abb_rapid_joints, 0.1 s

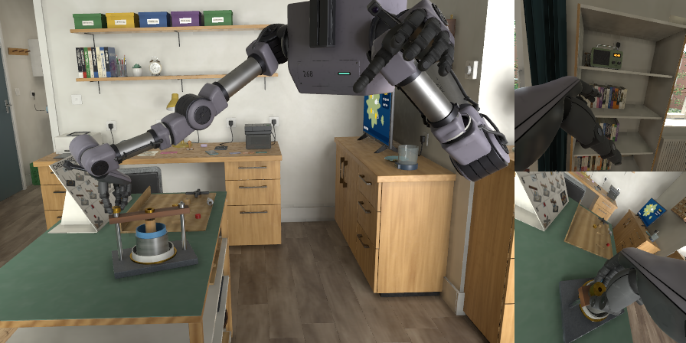R joints 51 12 24 -13 -106 145, 511 -468 196, 0 0 -100, -91 -41 0, 25, tips 15 27 125, 22 67 125, 5 68 126, -12 43 56, -28 40 51. L joints 19 38 126 2 -74 80, 566 430 598, 79 -15 -59, -46 -78 -42, 96, tips 15 12 123, 26 -105 124, 5 -106 125, -16 -106 122, -40 -102 103. Torso joints 803. Base. Camera 1095 722 607, -69 -68 -24, -70 71 -2
T_ROB_R: MoveAbsJ [51.0,11.7,23.7,-13.5,-106.0,144.6], vmax, fine, tool0;
T_ROB_R: g_MoveTo 25.1;
T_ROB_R: Set_thumb [14.7,27.3,124.8];
T_ROB_R: Set_index [22.3,67.1,124.9];
T_ROB_R: Set_middle [5.0,67.8,125.6];
T_ROB_R: Set_ring [-11.8,42.7,56.1];
T_ROB_R: Set_little [-27.7,40.1,50.7];
T_ROB_L: MoveAbsJ [19.1,37.6,126.4,1.8,-74.2,80.2], vmax, fine, tool0;
T_ROB_L: g_MoveTo 96.0;
T_ROB_L: Set_thumb [15.0,12.0,123.1];
T_ROB_L: Set_index [25.9,-105.4,124.4];
T_ROB_L: Set_middle [5.0,-106.2,125.3];
T_ROB_L: Set_ring [-16.1,-106.4,121.7];
T_ROB_L: Set_little [-39.7,-102.0,103.2];
Set_torso [802.6];
Set_base [0.0,0.0,0.0];

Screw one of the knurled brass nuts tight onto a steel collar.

T_ROB_R: MoveAbsJ [45.7,11.1,33.2,-16.9,-107.3,136.8], vmax, fine, tool0;
T_ROB_R: g_MoveTo 25.4;
T_ROB_R: Set_thumb [14.7,27.4,123.8];
T_ROB_R: Set_index [22.2,67.8,125.1];
T_ROB_R: Set_middle [5.0,68.5,125.7];
T_ROB_R: Set_ring [-11.6,42.2,56.2];
T_ROB_R: Set_little [-27.4,39.8,51.1];
T_ROB_L: MoveAbsJ [19.0,37.8,126.5,1.8,-74.2,80.3], vmax, fine, tool0;
Set_base [0.1,0.0,0.0];
